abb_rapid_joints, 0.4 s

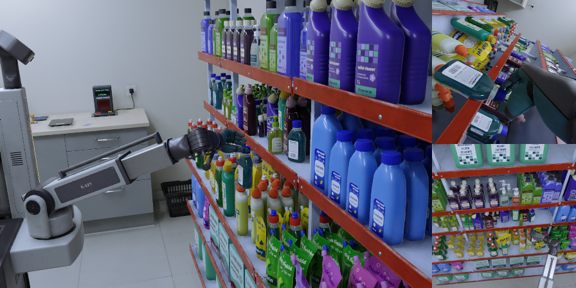R joints 26 111 148 67 -75 -141, 753 -141 390, 95 4 -32, -4 100 0, 26, tips 16 28 122, 21 69 123, 4 70 123, -12 64 119, -28 65 108. Torso joints 513. Base. Camera 328 -1575 832, 21 94 -27, 97 -23 -4
MoveAbsJ [26.3,111.5,147.9,67.1,-75.3,-141.1], vmax, fine, tool0;
g_MoveTo 26.4;
Set_thumb [15.6,28.1,121.7];
Set_index [21.1,69.3,123.1];
Set_middle [3.6,69.8,123.0];
Set_ring [-12.4,63.8,119.1];
Set_little [-27.9,65.5,108.0];
Set_torso [513.1];
Set_base [0.0,0.0,0.0];

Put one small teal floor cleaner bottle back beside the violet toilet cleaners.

MoveAbsJ [20.9,116.3,179.8,63.4,-72.5,-134.6], vmax, fine, tool0;
g_MoveTo 11.7;
Set_thumb [16.2,47.3,115.4];
Set_index [20.3,55.6,120.2];
Set_middle [4.1,62.5,120.9];
Set_ring [-12.4,63.7,119.1];
Set_little [-27.9,65.4,108.0];
Set_base [-0.1,0.1,0.0];
